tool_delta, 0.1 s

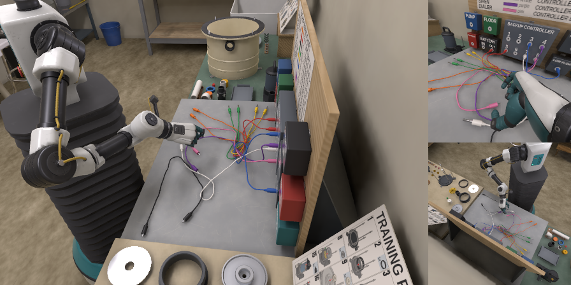R -127 703 874, 8 86 51, 100 -9 -1, 37, tips 14 11 112, 15 82 113, 6 43 74, -10 40 66, -22 39 60. Base. Camera 1583, -3 64 77, 100 5 0

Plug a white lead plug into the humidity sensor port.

R479476515511500498499t500500500i499500500m500500500r500500500l500500499 B500500500
